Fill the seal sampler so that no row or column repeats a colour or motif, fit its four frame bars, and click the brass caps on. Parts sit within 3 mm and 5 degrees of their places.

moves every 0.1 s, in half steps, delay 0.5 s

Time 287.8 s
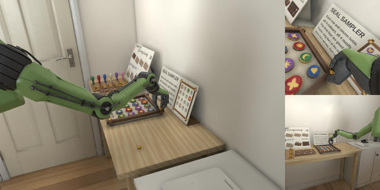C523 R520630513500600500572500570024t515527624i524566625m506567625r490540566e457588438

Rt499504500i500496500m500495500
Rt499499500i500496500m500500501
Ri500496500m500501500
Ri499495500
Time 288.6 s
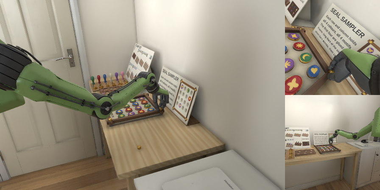C523 R520630513500600500572500570011t515532625i524556625m506559626r490540566e457588439

R500498500t500508498i499496499m499495498r500500497
R500496500t500509497i499495498m499494498r500500497
R500494500
R500492500r500500497
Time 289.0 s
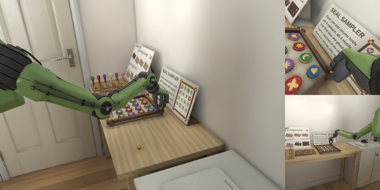C523 R520630513500600500572500570009t515533624i524556625m507558625r490540565e457588438

Rt500510497
Rt500512496i499495498m500493497r500501497
Rt500513496i499494498
Rr500501498
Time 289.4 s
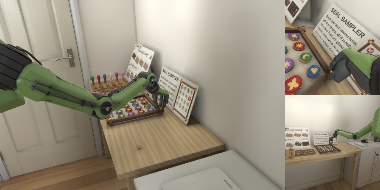C523 R520630513500600500572500570008t515533624i524555625m506558625r490540561e457588438

Rm500492496r500501498
Rt500507498i499497499m500496498r500500499
Rt500499500i500501500m499500500r500500501
Rt500498500i500502500m500502500
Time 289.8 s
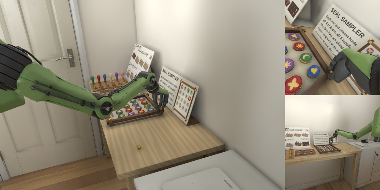C523 R520629513500600500572500570008t515534624i524555625m506558626r490541558e457588438

Rt500497500i500503500m500503500
Rt500496500i500505500m500505500
Rt500493500i500510500m500509500r500499503
R500502500t500496500i500510501m500507500r500499505
